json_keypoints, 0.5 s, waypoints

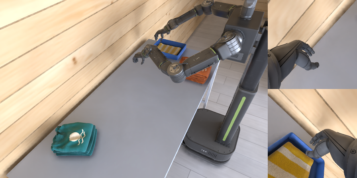R 683 -199 103, 14 2 -99, 99 9 14, 26, tips 13 20 105, 17 59 105, 3 59 105, -11 60 102, -23 61 92. L 645 204 123, 14 -2 -99, -98 17 -14, 32, tips 13 -17 104, 18 -62 105, 4 -62 105, -11 -62 102, -23 -64 92. Base. Camera 8 1242 981, 41 -60 -68, -85 -52 -5
{"right": {"points": [666.1, -201.0, 221.4, 659.7, -201.0, 99.4, 705.5, -197.0, 105.8], "thumb": [13.0, 19.6, 104.6], "index": [17.5, 58.6, 105.0], "middle": [3.3, 58.8, 104.8], "ring": [-10.6, 59.7, 101.8], "little": [-23.0, 61.0, 91.9]}, "left": {"points": [628.6, 206.7, 241.5, 619.6, 208.4, 119.1, 670.3, 199.7, 126.3], "thumb": [12.6, -17.2, 104.3], "index": [17.7, -61.8, 104.9], "middle": [3.6, -61.8, 104.8], "ring": [-10.7, -62.0, 102.2], "little": [-23.3, -63.7, 91.9]}, "base": [0.0, 0.0, 0.000]}

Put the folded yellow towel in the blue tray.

{"right": {"points": [635.1, -245.8, 288.4, 625.1, -245.7, 166.6, 671.2, -243.3, 171.6], "thumb": [13.1, 19.0, 104.2], "index": [17.5, 58.5, 105.0], "middle": [3.7, 59.7, 105.4], "ring": [-10.6, 59.8, 101.8], "little": [-23.2, 60.7, 92.1]}, "left": {"points": [628.6, 206.7, 241.6, 619.6, 208.4, 119.2, 670.4, 199.6, 126.4], "thumb": [12.2, -16.6, 104.4], "index": [17.9, -62.2, 104.9], "middle": [3.6, -61.4, 104.6], "ring": [-10.4, -61.5, 101.8], "little": [-23.4, -63.2, 91.7]}, "base": [0.0, 0.1, 0.000]}
